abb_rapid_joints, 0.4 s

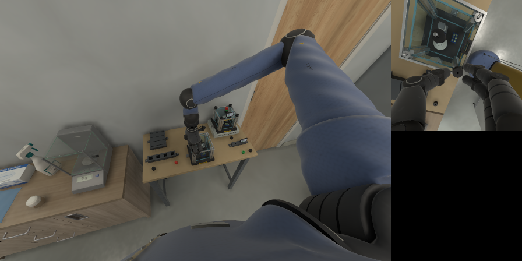R joints 98 32 -118 122 -68 -4 -19, 584 -124 168, -5 -2 -100, -96 -28 5, 27, tips 0 -26 177, 15 24 178, -15 24 178. Torso joints 895. Base. Head -14 48. Camera 134 -25 859, 64 -16 -75, -25 -97 0
MoveAbsJ [97.8,31.9,-117.6,121.8,-67.8,-3.6,-19.3], vmax, fine, tool0;
g_MoveTo 27.3;
Set_thumb [0.0,-25.8,176.7];
Set_index [15.2,24.1,178.4];
Set_middle [-15.2,23.9,177.9];
Set_torso [895.1];
Set_base [0.0,0.0,0.0];
Set_head [-14.3,48.0];

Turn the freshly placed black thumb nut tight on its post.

MoveAbsJ [100.6,28.9,-121.5,122.7,-66.1,-4.8,-64.6], vmax, fine, tool0;
g_MoveTo 27.6;
Set_thumb [0.0,-25.5,176.8];
Set_index [15.2,24.0,178.5];
Set_middle [-15.2,23.7,177.5];
